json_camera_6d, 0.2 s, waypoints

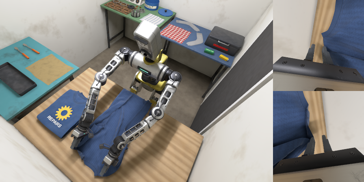R -404 357 944, -45 89 8, -25 -4 -97, 25. L -198 484 870, -48 87 9, 29 6 96, 25. Base. Camera 1841, 8 -59 -80
{"right": {"position": [-0.404, 0.357, 0.944], "rotation": [0.857, 0.454, -0.244, -0.252, -0.045, -0.967], "gripper": 0.025}, "left": {"position": [-0.198, 0.484, 0.870], "rotation": [-0.830, -0.484, 0.278, 0.286, 0.059, 0.956], "gripper": 0.025}, "base": [0.000, 0.000, 0.000]}

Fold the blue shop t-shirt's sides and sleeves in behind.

{"right": {"position": [-0.405, 0.352, 0.939], "rotation": [0.859, 0.453, -0.240, -0.242, -0.055, -0.969], "gripper": 0.025}, "left": {"position": [-0.198, 0.482, 0.864], "rotation": [-0.829, -0.488, 0.275, 0.278, 0.067, 0.958], "gripper": 0.025}, "base": [0.000, 0.000, 0.000]}
